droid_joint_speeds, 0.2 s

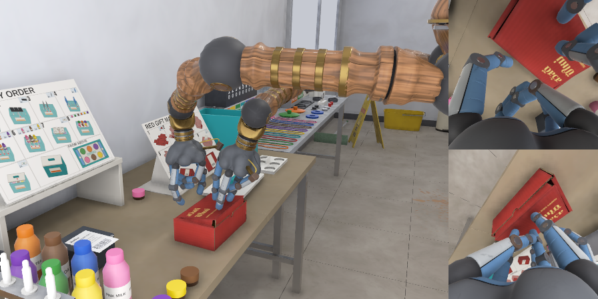R joints 20 82 -100 109 61 -84 94, 645 49 879, 31 -1 -95, 95 -4 31, 0, tips 0 28 160, 32 5 190, -1 35 190, -31 4 190. L joints 14 96 -118 69 110 -70 45, 779 42 864, -9 1 -100, -99 7 9, 0, tips 0 -35 114, 47 5 178, 0 8 139, -47 0 179. Torso joints 301. Base. Camera 160 1099 1377, 41 -87 -29, -90 -43 0

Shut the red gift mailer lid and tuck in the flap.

[-0.01, -0.04, -0.03, -0.01, -0.05, 0.01, 0.02, 1.00, 0.000, 0.000, 0.000, 0.000, 0.000, 0.000, 0.000, 0.000, 0.000, 0.000, -0.005, 0.001, 0.00, 0.00, 0.00, 0.00, 0.00, 0.00, 0.00, 1.00, 0.000, -0.001, 0.006, 0.000, 0.000, 0.000, 0.000, 0.000, 0.000, 0.000, 0.000, 0.000, 0.000, 0.000, 0.000, 0.00]
